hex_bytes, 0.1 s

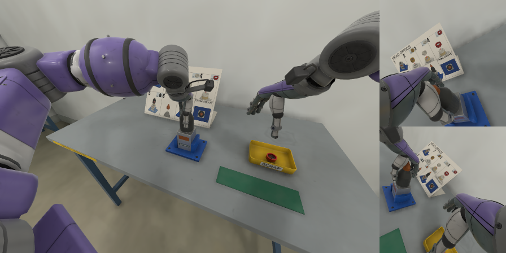R 212 209 311, 0 100 0, -14 0 99, 96, tips 15 -12 123, 21 106 124, 4 107 125, -13 107 121. L -10 257 399, 1 100 0, -9 0 -100, 65, tips 16 -7 124, 21 -87 125, 4 -87 126, -12 -87 121. Base. Camera 1226, 0 59 81, 100 0 0

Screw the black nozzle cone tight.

80080080080080080000080080080080080080080080080080080080080A80380280E81255F508800800800800800800800800800800800800800800800
